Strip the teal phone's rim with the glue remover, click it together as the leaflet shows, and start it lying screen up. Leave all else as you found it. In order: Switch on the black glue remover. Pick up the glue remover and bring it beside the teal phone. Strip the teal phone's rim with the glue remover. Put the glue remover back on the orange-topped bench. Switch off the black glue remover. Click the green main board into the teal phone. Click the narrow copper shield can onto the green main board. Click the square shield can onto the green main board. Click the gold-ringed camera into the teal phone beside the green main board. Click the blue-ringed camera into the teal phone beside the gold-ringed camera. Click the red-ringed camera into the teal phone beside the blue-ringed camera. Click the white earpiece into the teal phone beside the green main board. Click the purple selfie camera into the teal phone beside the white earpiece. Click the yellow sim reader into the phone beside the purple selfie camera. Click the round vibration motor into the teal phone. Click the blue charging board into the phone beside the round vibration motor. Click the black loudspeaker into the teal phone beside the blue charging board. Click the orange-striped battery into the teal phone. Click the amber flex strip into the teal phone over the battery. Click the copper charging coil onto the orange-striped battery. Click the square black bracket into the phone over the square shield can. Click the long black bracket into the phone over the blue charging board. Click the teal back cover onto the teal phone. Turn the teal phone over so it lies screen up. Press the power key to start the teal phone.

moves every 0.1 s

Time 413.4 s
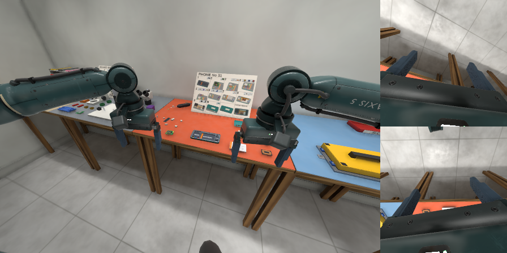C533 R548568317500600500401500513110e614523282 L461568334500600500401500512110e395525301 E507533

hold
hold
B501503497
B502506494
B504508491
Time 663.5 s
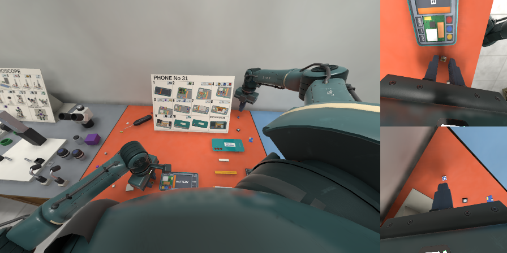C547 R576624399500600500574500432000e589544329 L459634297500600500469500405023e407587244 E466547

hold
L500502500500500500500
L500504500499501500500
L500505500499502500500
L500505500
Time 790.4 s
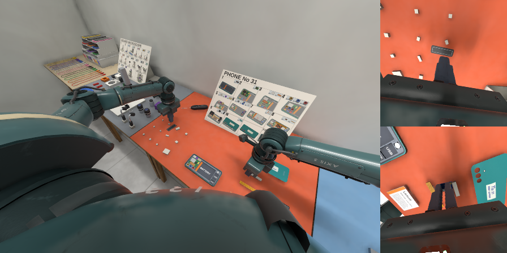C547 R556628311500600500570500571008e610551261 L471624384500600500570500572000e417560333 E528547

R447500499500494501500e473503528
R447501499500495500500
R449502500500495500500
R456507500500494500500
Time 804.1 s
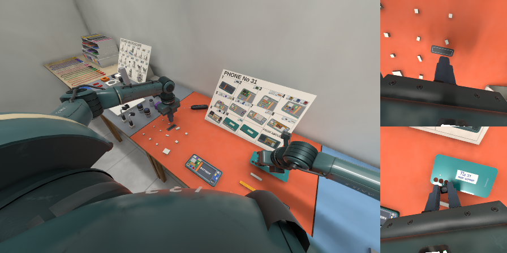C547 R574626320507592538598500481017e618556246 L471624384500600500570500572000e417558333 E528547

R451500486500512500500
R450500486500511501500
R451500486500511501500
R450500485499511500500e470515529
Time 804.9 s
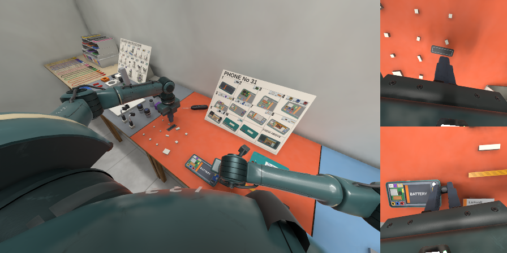C547 R533627308519593533587500451017e594571267 L471624384500600500570500572000e417559333 E528547

R467511490499510501500e468512515
R479513493499509501500e477503512
R490513496500507500500e486501507
R496509498500504500500
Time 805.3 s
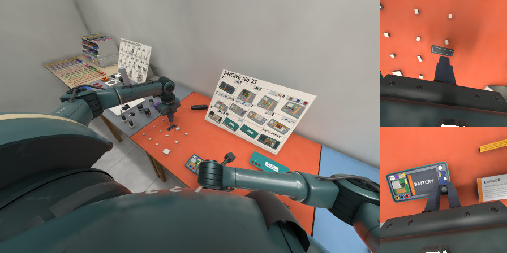C547 R523632305522593530580500440017e584574272 L471624384500600500570500572000e417559333 E528547

hold
hold
hold
R501502501
R501503501
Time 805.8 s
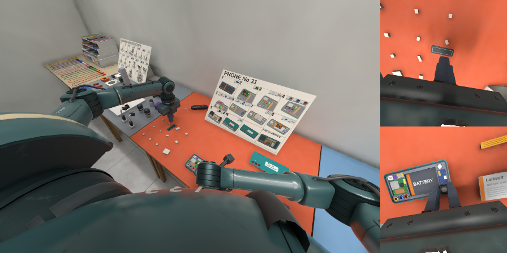C547 R523633305523593530579500439017e583574272 L471624384500600500570500572000e417559333 E528547

R501505500
R500505500501500499500
R500504500
R500503500
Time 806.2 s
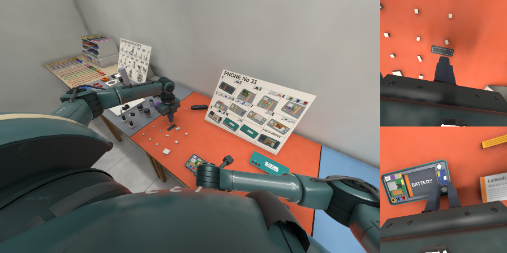C547 R523635305523592530579500439017e583575272 L471624384500600500570500572000e417559333 E528547

hold
hold
R500500500500500500506
hold
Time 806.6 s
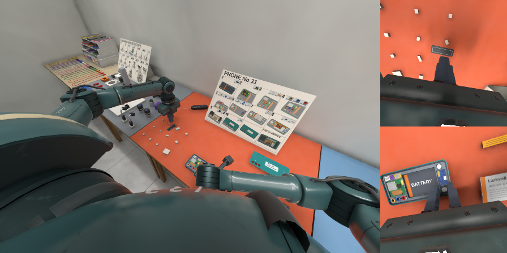C547 R523635305523592530579500439023e583575272 L471624384500600500570500572000e417559333 E528547

hold
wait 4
R500498500
R500496500
hold
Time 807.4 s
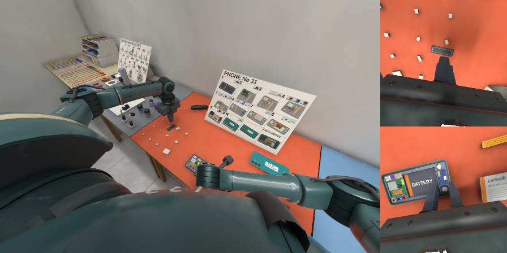C547 R523634305523592530579500439023e583575272 L471624384500600500570500572000e417559333 E528547

hold
hold
R500500501500500500477
hold
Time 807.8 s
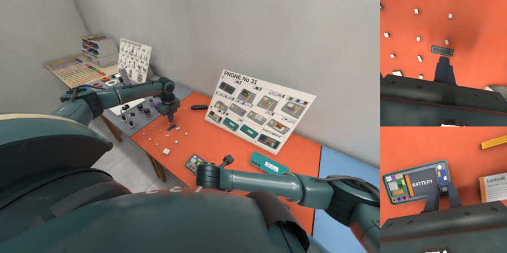C547 R523634305523592530579500439015e583575272 L471624384500600500570500572000e417559333 E528547

hold
hold
hold
hold
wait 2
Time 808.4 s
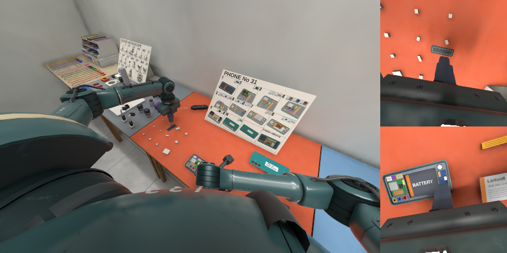C547 R523634306523592530579500439000e583575272 L471624384500600500570500572000e417559333 E528547

R500500499498500502500
R500501499495500504500
R500502500492500506500
R500503500489500508500
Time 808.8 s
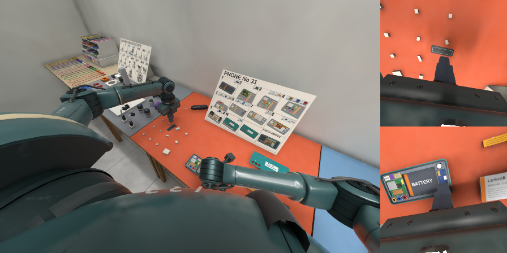C547 R523634305517596523579500439000e585575271 L471624384500600500570500572000e417559333 E528547

R500503499487500509500
R500502498487500510500
R500502498488500509500
R499503499490500508500
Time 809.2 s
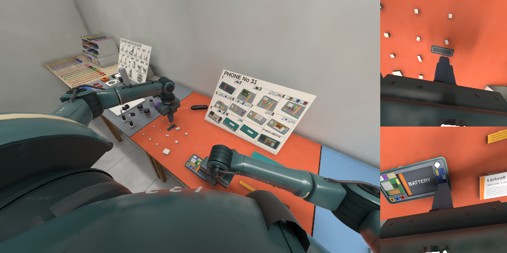C547 R523635305504600505579500439000e588575269 L471624384500600500570500572000e417559333 E528547

R499503499493500505500
R500502499
R500503499
R500505499
R500507499
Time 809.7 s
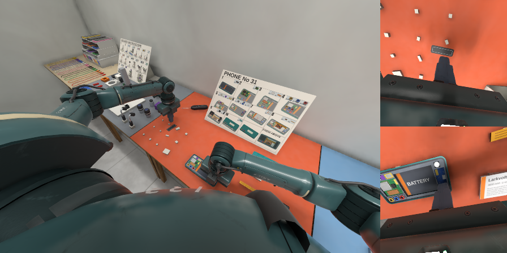C547 R523636305501600501579500439000e588576268 L471624384500600500570500572000e417559333 E528547

R500510499
R500512499
R500514499
R500515498
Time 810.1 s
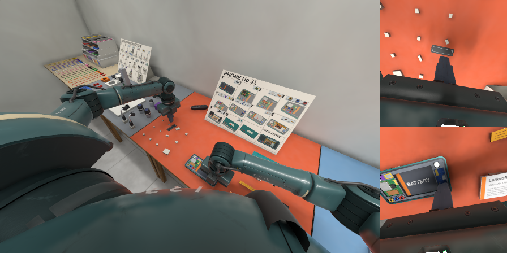C547 R523637305501600501579500439000e588576268 L471624384500600500570500572000e417559333 E528547

hold
hold
R500504499
R500494500
R500492500
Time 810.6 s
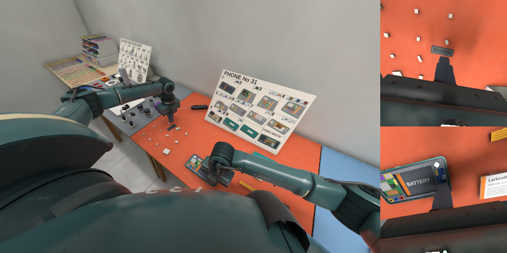C547 R523636305501600500579499439000e588576268 L471625384500600500570500572000e417559333 E528547

hold
hold
hold
hold
hold
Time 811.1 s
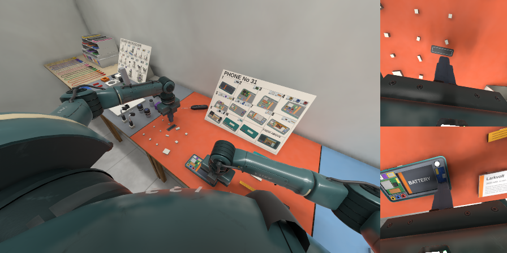C547 R523634304501600501579500439000e588575268 L471624384500600500570500572000e417559333 E528547

R503495497500500500540
R507490493500500500540
R514490484500500500540
R521494476500500500540
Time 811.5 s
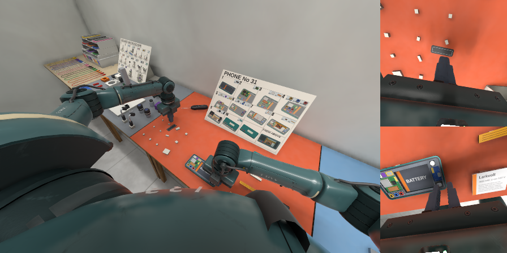C547 R526631301501600501579500439021e592574266 L471624384500600500570500572000e417559333 E528547

R527498470499500501540
R528500468499500501540
R525501471499500500540
R520502476500500500540
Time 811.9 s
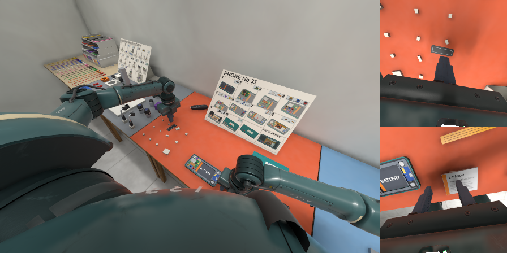C547 R537631289500600500579500439057e604574256 L471624384500600500570500572000e417559333 E528547

R515504483
R510506488
R504504494499500500500
hold
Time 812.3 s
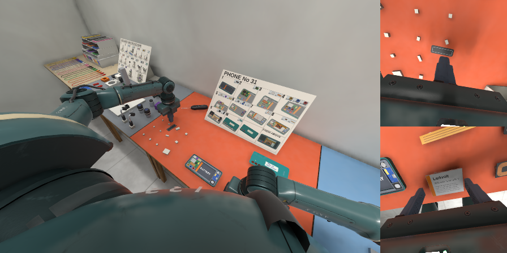C547 R541633283500600500579500439088e608574250 L471624384500600500570500572000e417559333 E528547

R500500501
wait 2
R500500500
R501501500
R503502499
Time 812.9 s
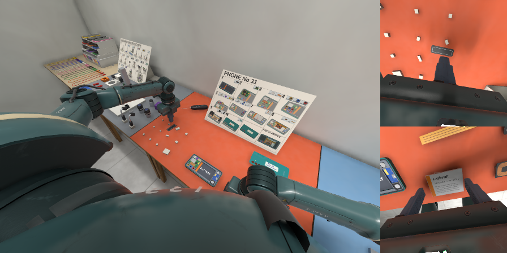C547 R541633284500600500579500439088e608574250 L471624384500600500570500572000e417559333 E528547

R504504498501501500500
R503506499e502499498
R501507499
R500505500
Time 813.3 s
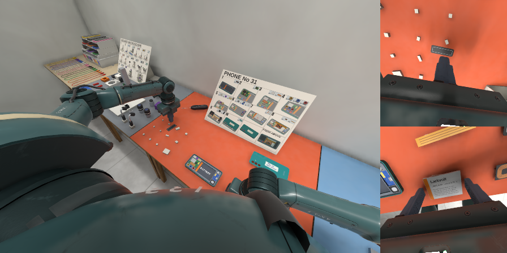C547 R542635283500600501578501438088e609573249 L471624384500600500570500572000e417559333 E528547

R500503500
R500502500500500499500
R500501500
R500500500
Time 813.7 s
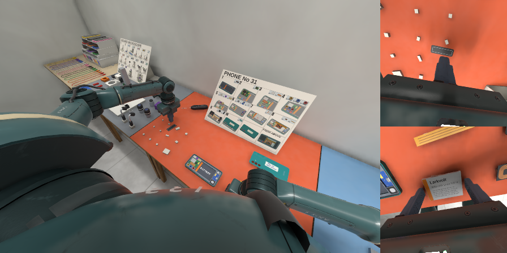C547 R542636283501600501578500438088e609574249 L471624384500600500570500572000e417559333 E528547

hold
R500500500500500500497
R500500500
R500500500500500500497
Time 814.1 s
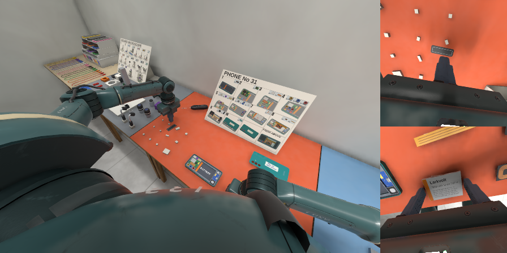C547 R542636283501600501578500438082e609574249 L471624384500600500570500572000e417559333 E528547

hold
R500500500500500500497
hold
R500500500500500500497
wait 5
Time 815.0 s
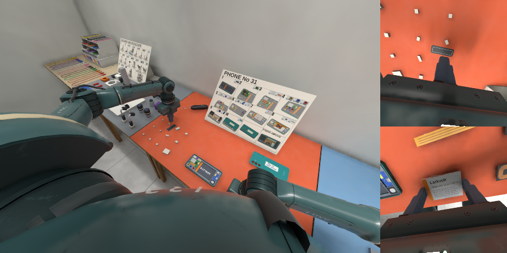C547 R542636283501600501578500438078e609574249 L471624384500600500570500572000e417559333 E528547

R498491503
R495483507
R486482518
R478486529
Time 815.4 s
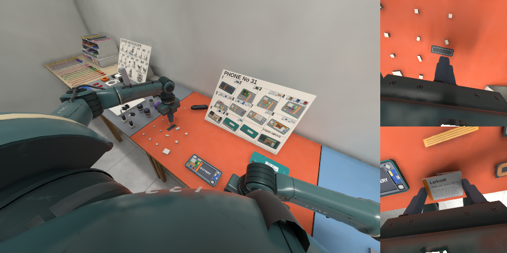C547 R540630287501600501578500438078e607572253 L471624384500600500570500572000e417559333 E528547

R471491538
R467496542
R466500543
R468502541
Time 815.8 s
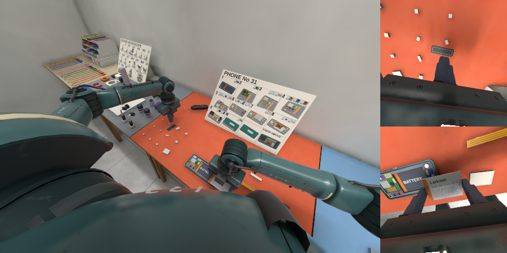C547 R527628303501600500578499438078e592573267 L471624384500600500570500572000e417559333 E528547

R472505537
R477509530500499501500
R485512520
R492513511
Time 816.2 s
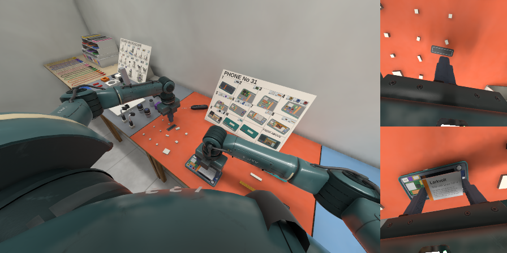C547 R517631316500600499579500438078e580573275 L471624384500600500570500572000e417559333 E528547

R497509504
hold
hold
R501500500
hold
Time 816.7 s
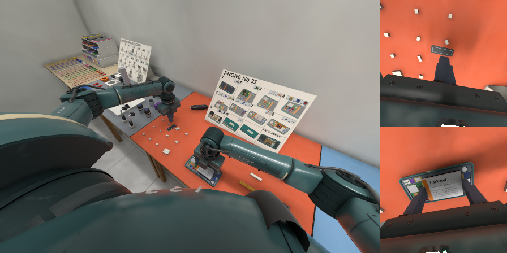C547 R516634317500600500579500438078e578574275 L471624384500600500570500572000e417559333 E528547

R499502500
R498503499
R499504499
R500504499
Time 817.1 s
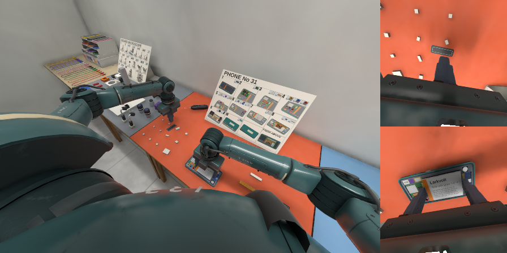C547 R516635317500600500579500439078e578574275 L471624384500600500570500572000e417559333 E528547

R500504500500500499500
R500503500
hold
hold
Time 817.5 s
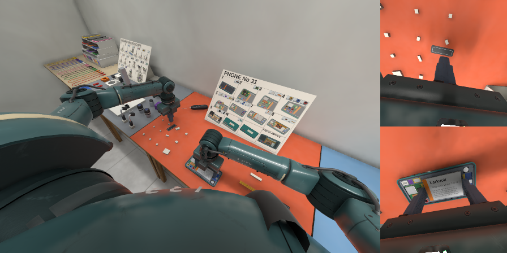C547 R516636317501600500579499438078e578575275 L471624384500600500570500572000e417559333 E528547

R500500500
R500499500
R500500500
R500501500
hold
hold
R500499499
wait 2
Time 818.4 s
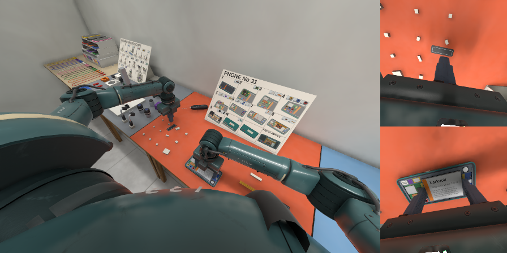C547 R516636316501600500579499438078e578575274 L471624384500600500570500572000e417559333 E528547

R500501500
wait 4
R500500500
R499499500
hold
R500501500
hold
hold
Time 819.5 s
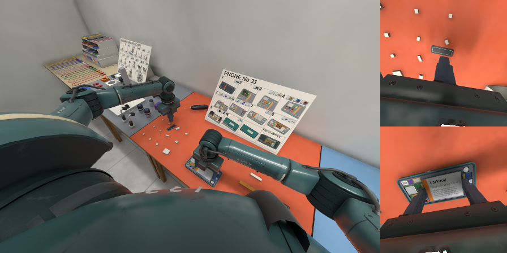C547 R516636316501600500579499439078e578575275 L471624384500600500570500572000e417559333 E528547

R500499500
hold
hold
R500501500
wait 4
R500501500500500500505
hold
hold
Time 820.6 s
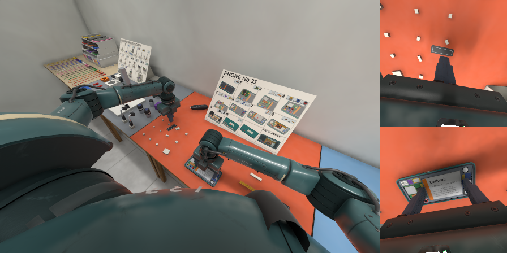C547 R516636316500600500579500439083e578575275 L471624384500600500570500572000e417559333 E528547

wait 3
R500499500
R500497500
R500496500
R500497500
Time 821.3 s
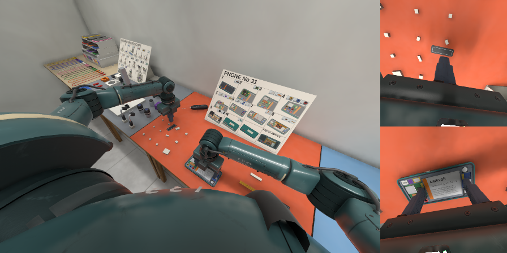C547 R516635316501600500579499438083e578574275 L471624384500600500570500572000e417559333 E528547

hold
hold
hold
R500500500500500500460
R500500500500500500460
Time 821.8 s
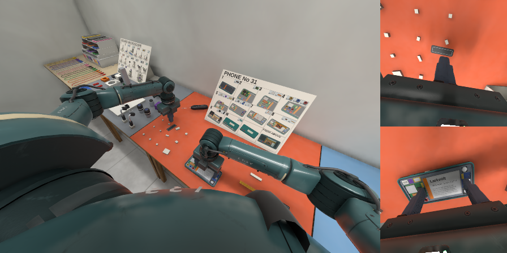C547 R516635316501600500579499439078e578574275 L471624384500600500570500572000e417559333 E528547

R500500500500500500460
R500500500500500500460
R500500500500500500465
hold
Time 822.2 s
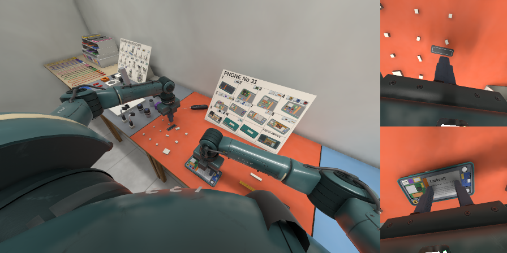C547 R516635316501600500579499438042e578574275 L471624384500600500570500572000e417559333 E528547

hold
hold
hold
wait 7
R500502500
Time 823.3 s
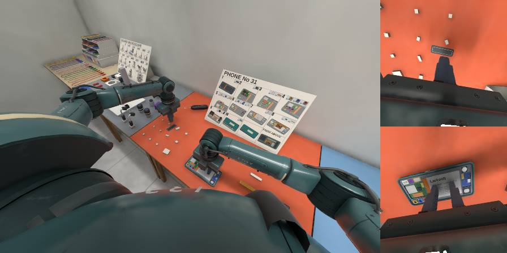C547 R516635316501600500579499438025e578574275 L471624384500600500570500572000e417559333 E528547

R499504501501500500500
R499506501
R500507500
R500508499
